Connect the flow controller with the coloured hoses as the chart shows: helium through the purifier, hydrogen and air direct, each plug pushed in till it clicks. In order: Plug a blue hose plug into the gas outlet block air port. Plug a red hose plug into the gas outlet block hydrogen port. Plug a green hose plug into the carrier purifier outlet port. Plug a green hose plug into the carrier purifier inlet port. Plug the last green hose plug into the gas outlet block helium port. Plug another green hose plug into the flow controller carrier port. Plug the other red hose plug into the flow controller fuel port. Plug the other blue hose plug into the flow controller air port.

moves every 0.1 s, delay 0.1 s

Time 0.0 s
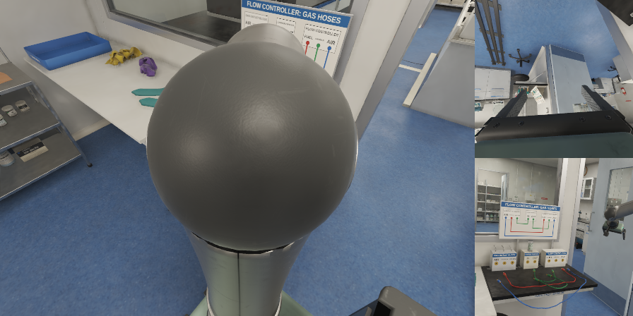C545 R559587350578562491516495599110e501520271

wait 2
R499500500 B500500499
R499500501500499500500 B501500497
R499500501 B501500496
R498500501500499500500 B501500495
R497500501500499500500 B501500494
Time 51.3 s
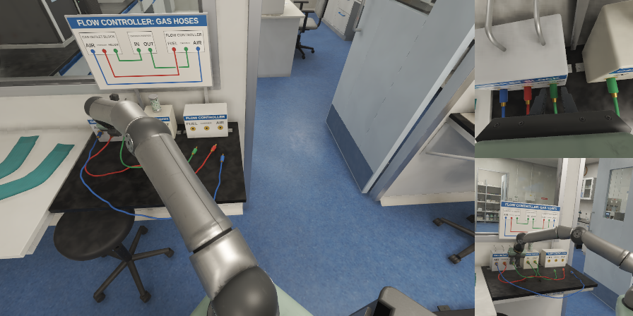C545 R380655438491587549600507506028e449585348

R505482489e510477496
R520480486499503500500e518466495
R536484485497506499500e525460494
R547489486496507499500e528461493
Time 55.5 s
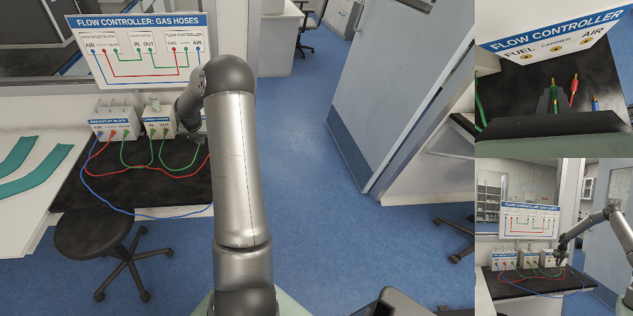C545 R462657428503594534600499493013e496549344

R510498514500492500500
R506498516
R503499511
R502500504500500500500
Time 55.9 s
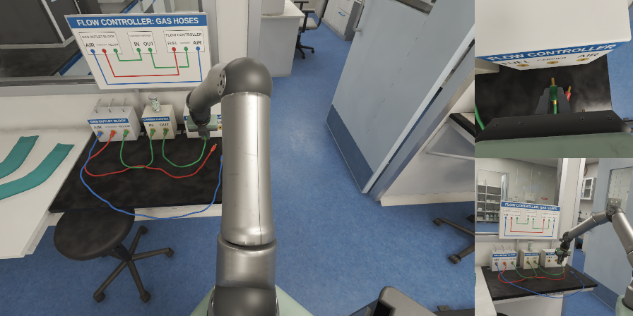C545 R466656434498594534600500506013e503552346

hold
hold
R499500506
R498500511
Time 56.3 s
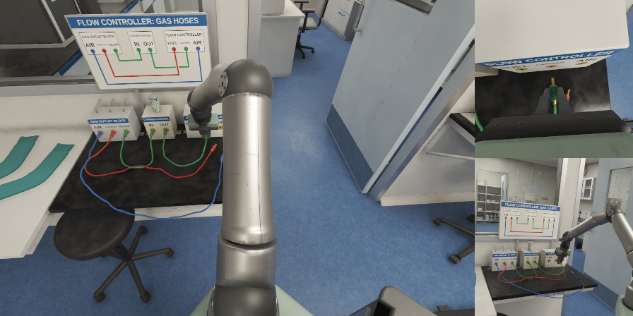C545 R467656435498594534600500506013e503553347

R499501512
R499500511
R499500510
R499500510500499500500
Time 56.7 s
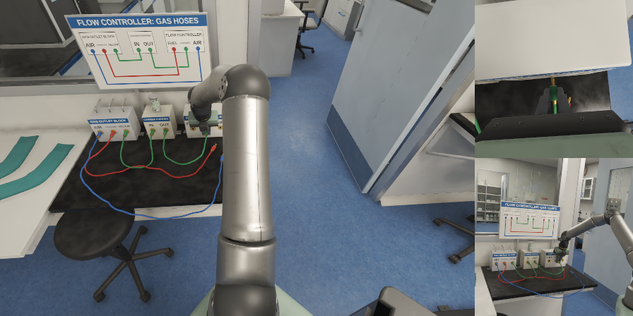C545 R466656440498594533600500506013e503556350

R499499511
R499501513
R499501514
R499501516
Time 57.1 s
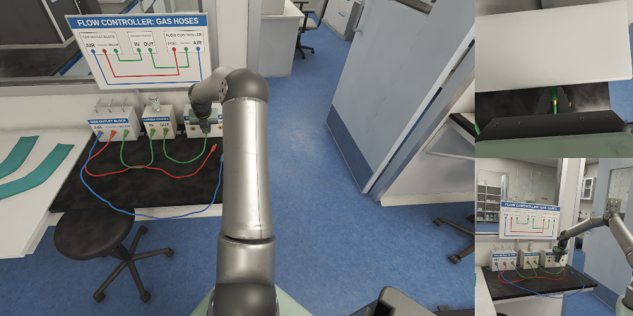C545 R466656444498595532600500507013e503559353

R499501513
hold
R499501507
R499501503
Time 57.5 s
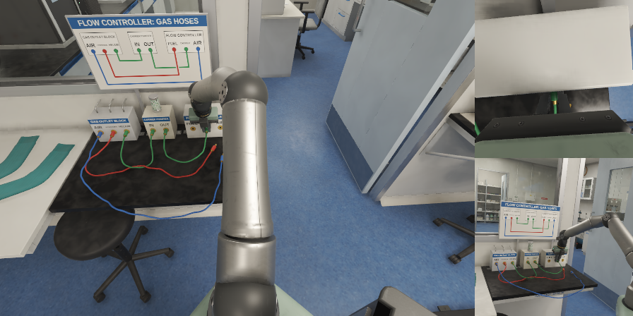C545 R466656445499595531600499507013e502561354

R499500501
R500500499
R500500498
hold
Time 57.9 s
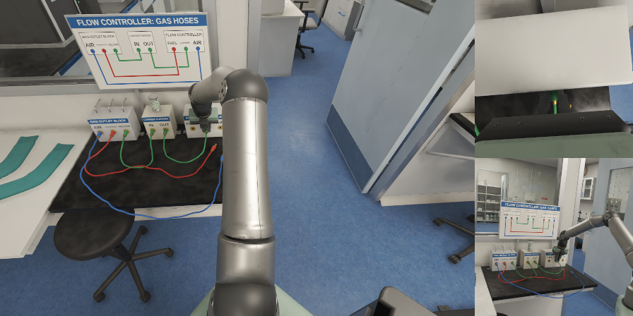C545 R466656444498594533600500507013e503560352

hold
R500500498499500500515
hold
hold
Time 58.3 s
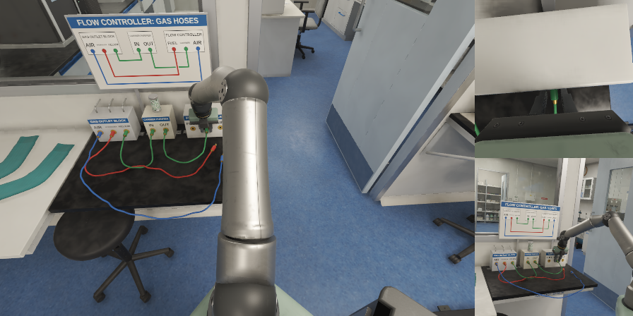C545 R466656444498594533600500507027e503559352

R500500500
R500494498
R500484493e505489492
R502480487500503500500e503483487
R505486481500509500500e497481483
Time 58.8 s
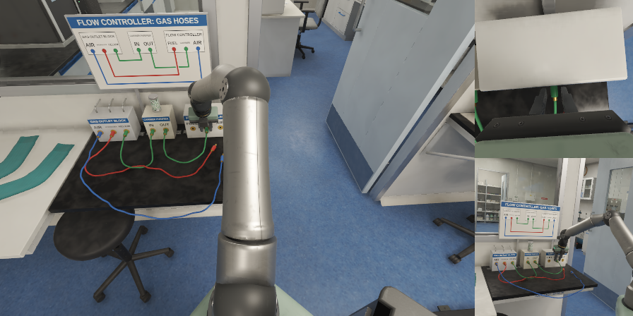C545 R466653443498594533600500507028e504557351

R506495477500513500500e493482483
R507503476500516500500e489484485
R508507476500517499500e487486487
R508508475500518499500
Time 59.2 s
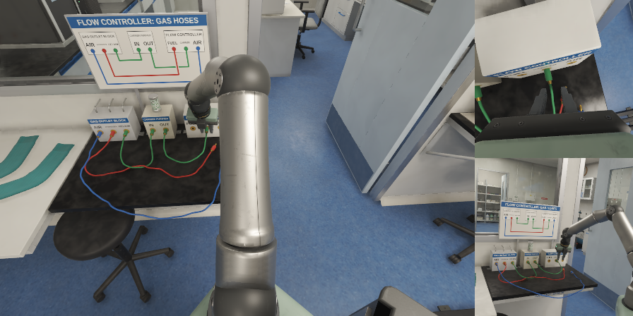C545 R468650433504594533599500488028e501549343

R507507479500516500500
R505506484500511500500
R503503490500507500500
R501501496
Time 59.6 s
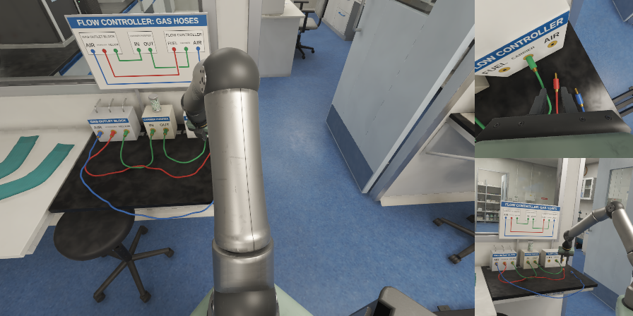C545 R472653424512594532594500466028e496545339

hold
hold
hold
R502510503500499500495
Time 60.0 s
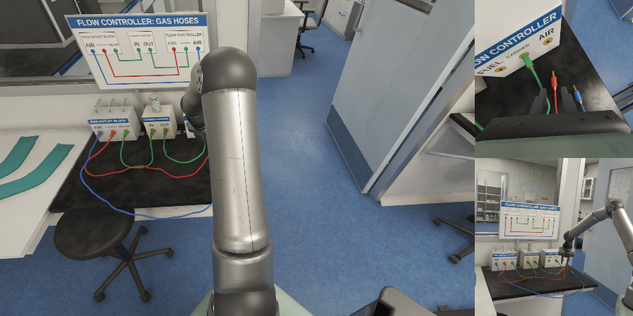C545 R472653423512594532593500463028e495544338

R504520506500499500494
R504526509
R504527509
R503523507
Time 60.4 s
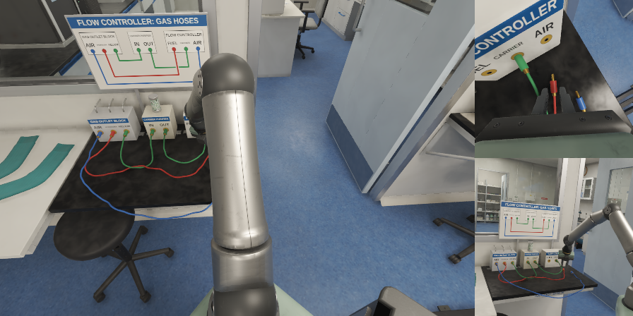C545 R473662426512594532593500464022e495548343

R502515505
R501507502
hold
hold
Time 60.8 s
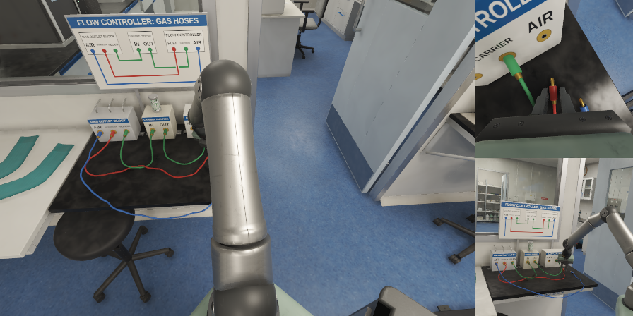C545 R474668428512594532593500464022e493553346

R500500500500500500478
hold
hold
hold
hold
